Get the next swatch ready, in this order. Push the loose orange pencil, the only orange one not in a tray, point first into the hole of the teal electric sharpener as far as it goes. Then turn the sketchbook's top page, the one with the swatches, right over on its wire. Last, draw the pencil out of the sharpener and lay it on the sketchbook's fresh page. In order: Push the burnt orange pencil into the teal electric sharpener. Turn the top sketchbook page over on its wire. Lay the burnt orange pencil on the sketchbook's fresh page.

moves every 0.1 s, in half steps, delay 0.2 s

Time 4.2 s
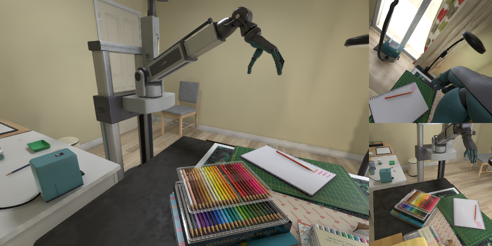C518 R584501432500600500589500453093t515490622i521603619m504605623r487605619l472601598e540460456

hold
Rm500499500
Ri498500500m500485501r500493502l500498501
Ri496500500m500461494r500464501l501481507
Ri495500500m501443477r501442485l504457503
Rm502449466r503440464l509440482
Rm502471471r504462462l509452467
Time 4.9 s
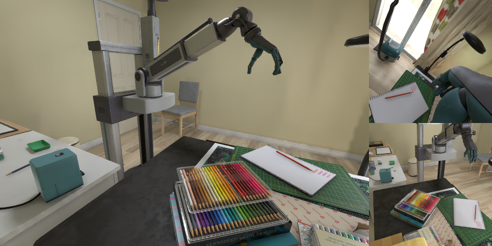C518 R584501432500600500589500454086t515490622i518603619m504577621r487582623l472590603e540460456

Rr503484473
Rm501497494r501498490l502495487
R501500498r500499495l502498494
R510512498500494502500t500504500i499497501r500499496l501499497
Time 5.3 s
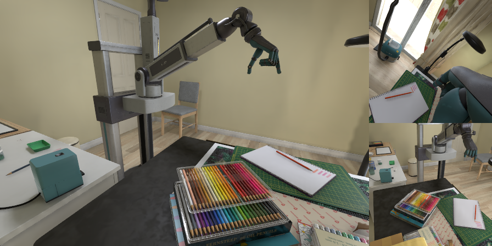C518 R584501432500600500589500454065t515490622i516603619m506537589r491532582l481533575e540460456

R521528495500486502500t500508500i499494502m500500499r500499497
R537550491501478504500t500510500i500491503
R549570489501470506500t500510499i500490502
R557584489503464503500t500510496i500490497
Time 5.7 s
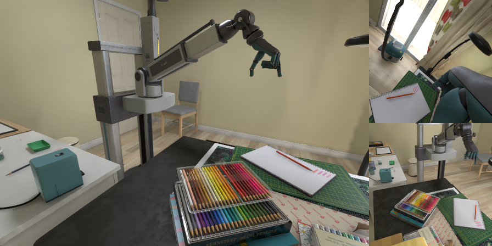C518 R586504432499600500591501458060t515494622i515600620m507536587r491531579l481532571e541462455

R557590489502462501500t500511489i500490491
R555594489502464500500t500510487i500490486
R551594490502466500500t501510489i501490487
R550594493501466498500t501509493i501490492
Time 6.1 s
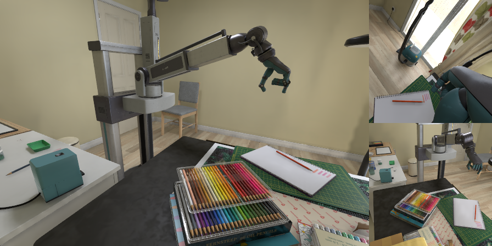C518 R598523430496600501599504484036t515510615i515585616m507536587r491532578l481532571e552475446

R548596493501466496500t502510495i502490497
R546598494501468494500t501510497i501491499
R544598494501472494500t501509498
R540600495503472493500t500503499i500495499
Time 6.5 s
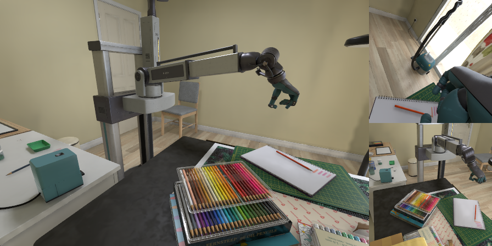C518 R607541428497600501600503506020t517520606i517574606m507536587r491532578l481532571e562492438

R536600496502474491500t500501500i500497500
R532600497500478492500
R526602498500482492500t500502500i500499500
R518596500501486494500t500501499i500497499r500500499
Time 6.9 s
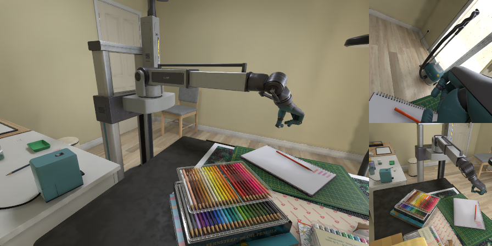C518 R617564427502600502596497528009t517527604i518567605m507536587r491532578l481532571e570511431

R510584500501492496500t500504498i501494497m500499496r500499496l501499497
R506568499t501500500i500499500m499500500r500500499l501500500
R502550500t500500501i499502501m500500501
R500528500i499503501r500500501
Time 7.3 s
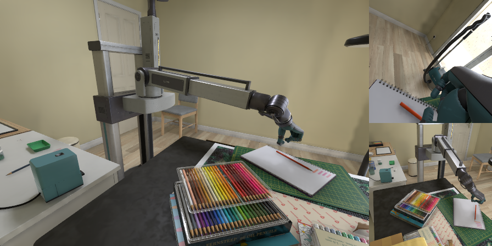C518 R620582427505600502593494536006t517529603i518564604m507536586r491531577l481532570e574530428

R498512500
Ri500501500
hold
hold
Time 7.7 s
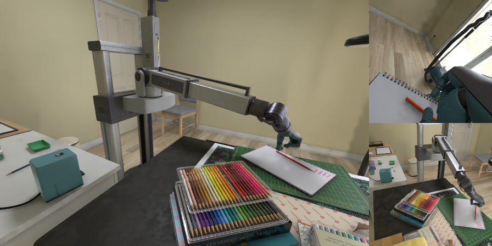C518 R620589427506600503593494536007t517529604i518565605m507536587r491531578l482532570e574536428

hold
R502514489
R504528481
R506530480
R503522485
R500512492
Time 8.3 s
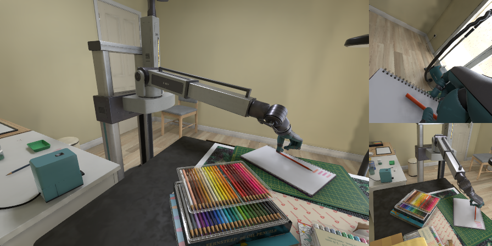C518 R621592426506600502593494536007t517529604i518566605m507536587r491531578l482532570e574539427

R500504498498500500500
hold
hold
hold
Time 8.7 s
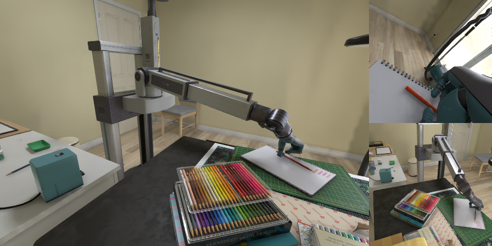C518 R621595424506600502593494536007t517529604i518566605m507536587r491531578l482532570e575541425

R500504498
R500508498
R500512498
R500512500
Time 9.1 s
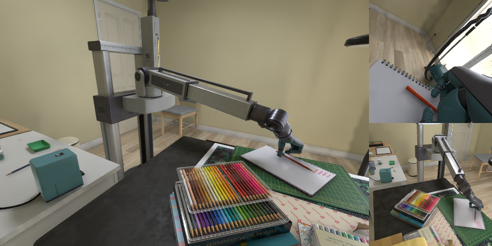C518 R621596424506600502593494536007t517529604i518566605m507536587r491531578l482532570e575541425

R502512500
R502510500
R500510500
R500500500
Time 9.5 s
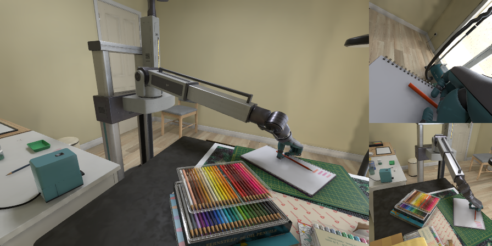C518 R621598424506600502593494536007t517529604i518566605m507536587r491531578l482532570e575544425

hold
hold
hold
hold
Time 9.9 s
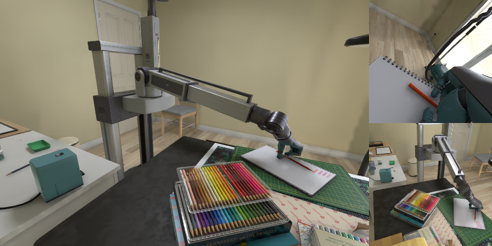C518 R621598424506600502593494536007t518530604i518566605m507536587r491531578l482532570e575544425

Rt501500500
hold
R500504498
hold
R500504500
hold
Rt500500501
hold
Rt500503501i500497500
Rt500505501i500496500
Ri500496500
Rt500503500i501495499
Ri501495499
Rt500501500i501495499
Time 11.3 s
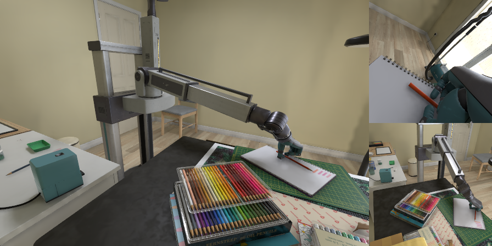C518 R621598424506600502593494536000t517534604i518562605m507536587r491531578l482532570e575544425

Rt500502500i500496499
Rt500503501i500496499
Rt500503501i500496499
Rt500501501i500499500
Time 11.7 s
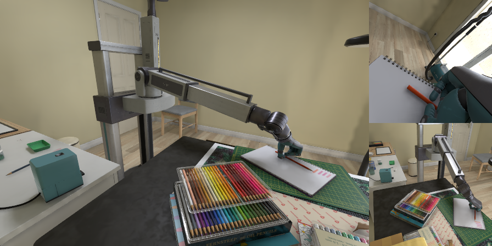C518 R621598424506600502593494536000t517536603i519557603m507536587r491531578l482532570e575544425

Rt501503498i501497498m500500498r500500498l501500499
Rm500499497r500499497l501500498
Rt501504498i501496497m500499496r500499496l501500497
Rr500499496
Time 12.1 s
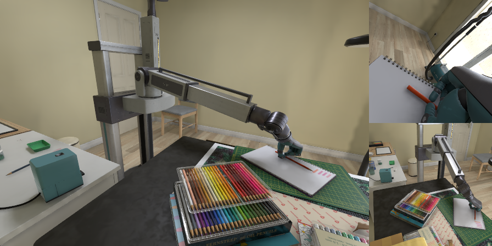C518 R621598424506600502593494536000t517538603i520555603m507536586r491531577l482532570e575544425

Ri500496498m500499498
Rl501500499
Rm500499499
R500500498
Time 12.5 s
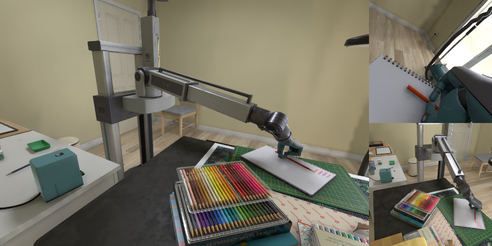C518 R621598424506600502593494536000t518539603i520554602m507535582r492530574l482532567e575544425

R500496498
R502490500
R502482500
R500482500t500505497i501495497m500500499r500500498l501500499
